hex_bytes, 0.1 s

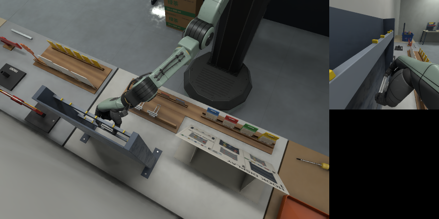R -302 768 262, -30 80 -52, -88 -1 48, 34, tips 20 20 149, 20 91 150, 8 54 75, -14 51 67. Base. Camera 997, -8 91 40, 100 8 0

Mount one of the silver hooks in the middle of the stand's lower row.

7E180582683F7F3830D77800800800800800800800800800800800800800800800
